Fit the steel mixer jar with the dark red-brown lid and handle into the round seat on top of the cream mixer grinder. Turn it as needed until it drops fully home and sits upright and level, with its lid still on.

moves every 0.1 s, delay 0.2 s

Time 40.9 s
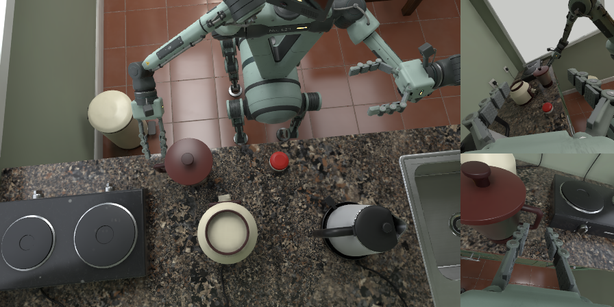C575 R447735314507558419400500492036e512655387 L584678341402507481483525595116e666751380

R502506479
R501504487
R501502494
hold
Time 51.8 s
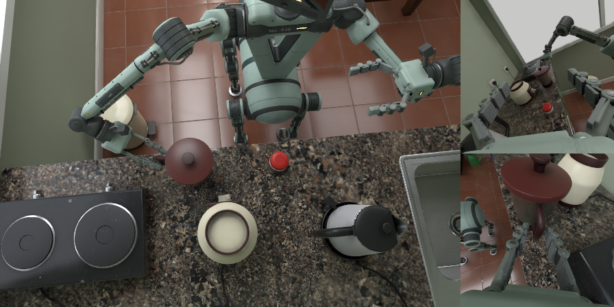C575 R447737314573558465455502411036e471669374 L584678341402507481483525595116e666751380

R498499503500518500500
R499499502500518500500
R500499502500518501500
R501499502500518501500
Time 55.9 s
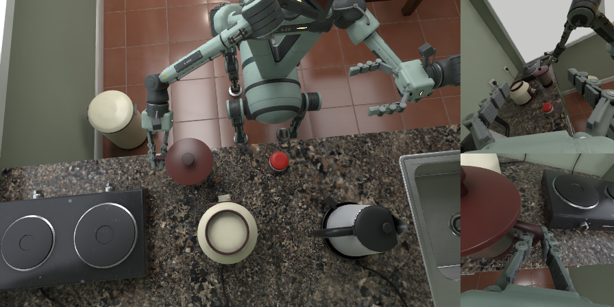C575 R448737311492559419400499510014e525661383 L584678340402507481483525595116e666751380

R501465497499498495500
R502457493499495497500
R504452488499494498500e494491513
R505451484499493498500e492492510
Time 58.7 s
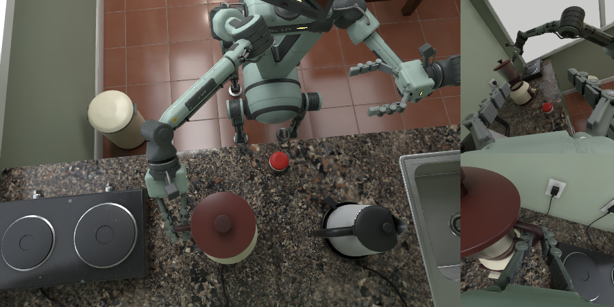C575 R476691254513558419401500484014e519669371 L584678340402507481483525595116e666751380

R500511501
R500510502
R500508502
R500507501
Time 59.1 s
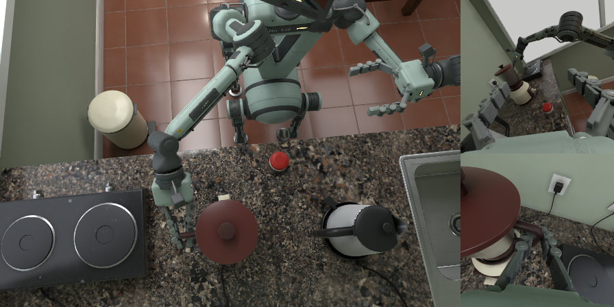C575 R477697253513557419401500484014e520670370 L584678340402507481483525595116e666751380

R500503501
R500500501
R500499501
hold
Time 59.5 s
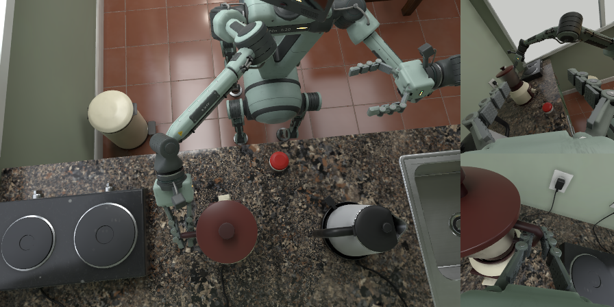C575 R477700253513558419401500484014e520670370 L584678340402507481483525595116e666751380

hold
hold
hold
R501500501
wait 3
R500500500500500501521
hold
hold
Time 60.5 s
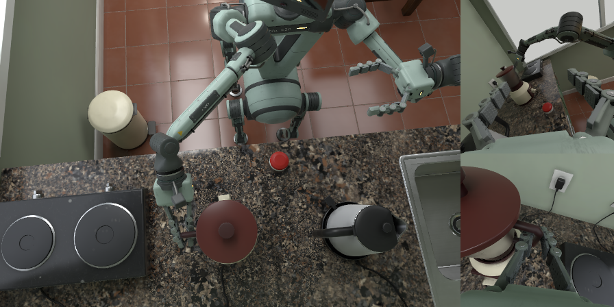C575 R477700253513557419401500484014e521671370 L584678340402507481483525595116e666751380

hold
hold
hold
hold
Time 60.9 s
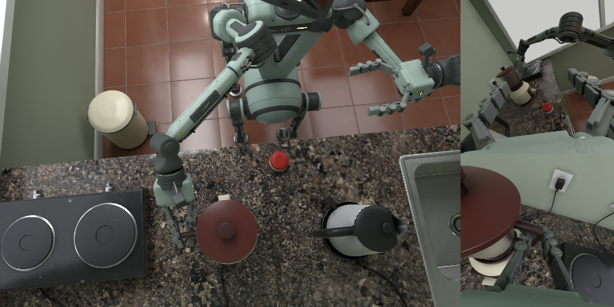C575 R477700253513557419401500484026e521671370 L584678341402507481483525595116e666751380

hold
R500500504
R499499511
R497497520
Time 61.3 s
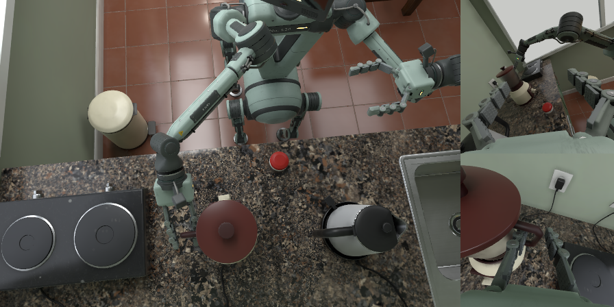C575 R477700254513558419401499484036e521670370 L584678340402507481483525595116e666751380

R495494530
R494490538500500500540
R493484543500500500540e508482527
R493477543501499500540
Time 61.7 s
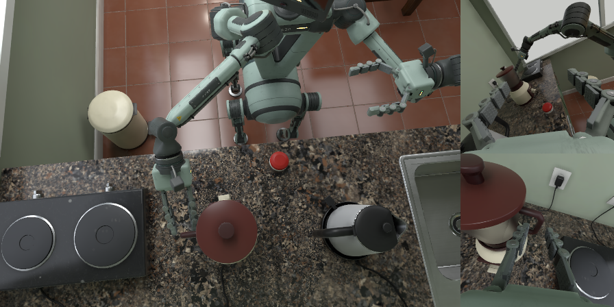C575 R475698266513557419401499484036e525665378 L584678340402507481483525595116e666751380

R493471539501500500540
R495473529501500500540
R497478518501500500540
R498486509501500500540
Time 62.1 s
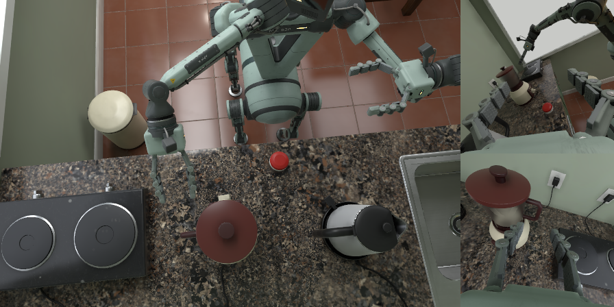C575 R472686283513557419401499484073e528659388 L584678341402507481483525595116e666751380

R499494504500500500529
hold
hold
hold
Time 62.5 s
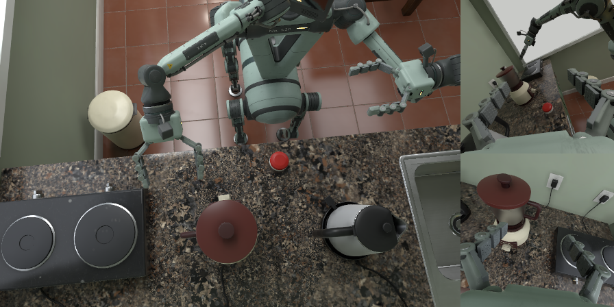C575 R471683285513557419401499484116e528658390 L584678341402507481483525595116e666751380

hold
hold
R500500499
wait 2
R500500500
hold
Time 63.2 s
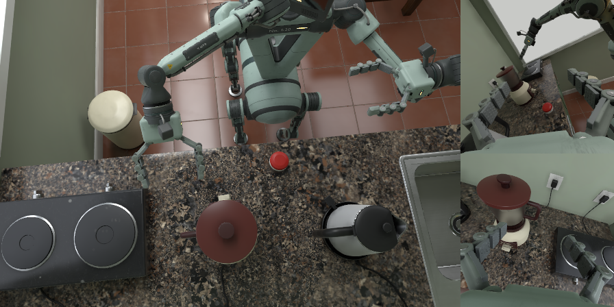C575 R471683285513557419401499484116e528658390 L584678341402507481483525595116e666751380

hold
hold
hold
hold
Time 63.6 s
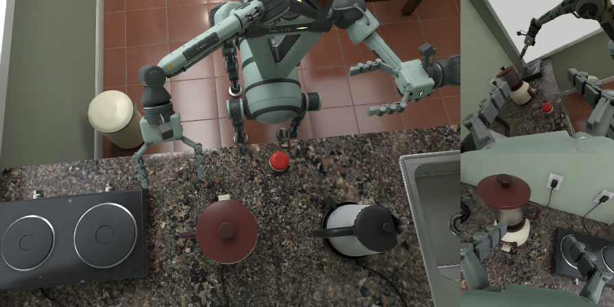C575 R471683285513557419401499484116e528658390 L584678341402507481483525595116e666751380

hold
hold
hold
hold
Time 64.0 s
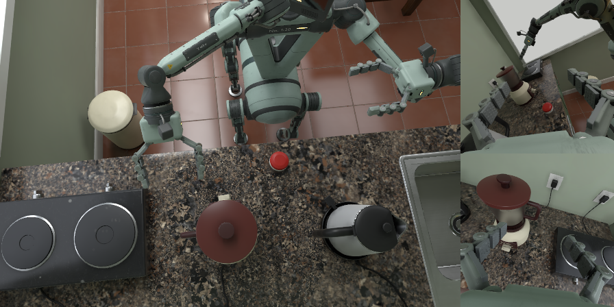C575 R471683285513557419401499484116e528658390 L584678341402507481483525595116e666751380

done
